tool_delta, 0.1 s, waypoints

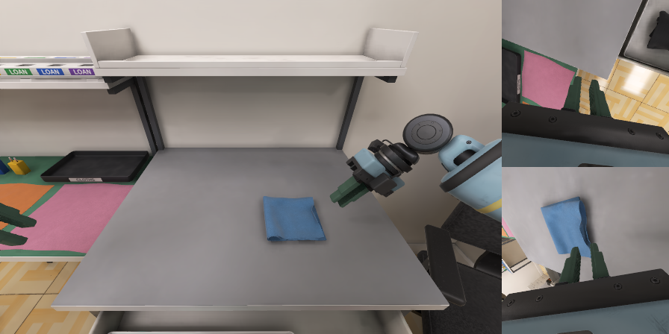R 211 349 352, -58 81 1, 81 58 1, 18. L -334 246 185, 8 94 34, 7 33 -94, 15. Base. Head 0 36. Camera 544, 0 59 81, 100 0 0

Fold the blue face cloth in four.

R498477489486500500500 L500500500500500499500 B500500500 E500501
